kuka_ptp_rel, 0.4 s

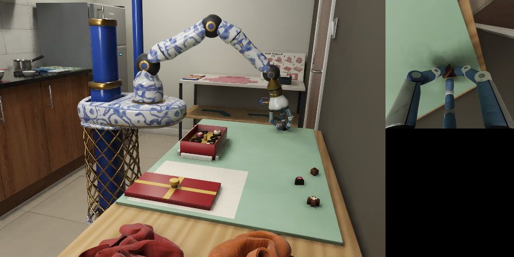R joints -5 53 3 79 6 30 -26, 686 97 33, 30 12 -95, 84 45 32, 22, tips 0 -19 147, 16 10 147, -16 9 147. Torso joints 506. Base. Camera 670 -1344 424, -27 92 -29, 96 28 2

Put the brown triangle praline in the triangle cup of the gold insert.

PTP_REL {A1 -4.10, A2 8.19, A3 -4.64, A4 -19.07, A5 -2.20, A6 22.33, A7 6.23}
GRIP(22.1)
